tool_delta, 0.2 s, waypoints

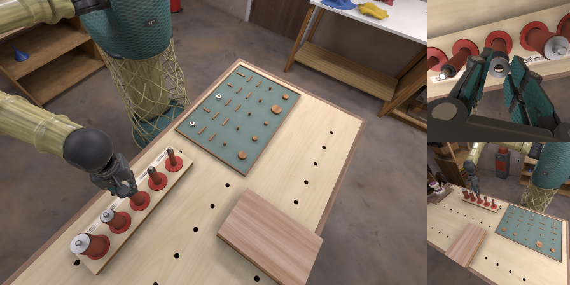R -238 613 205, 0 100 0, -91 0 -41, 28. Base. Camera 1697, 3 86 51, 100 -4 0

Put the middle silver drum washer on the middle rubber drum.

R500499507500500500473 B500500500
